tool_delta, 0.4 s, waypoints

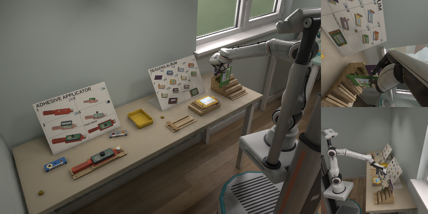R 402 716 1553, 49 74 45, -58 -11 81, 6, tips 21 46 176, 22 86 178, 9 61 99, -14 58 87, -31 56 78. Base. Camera 924, -2 54 84, 100 4 0

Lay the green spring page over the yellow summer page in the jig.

R482500508502529501499t500501500i500500500m499501506r500500506l501500504 B500500500
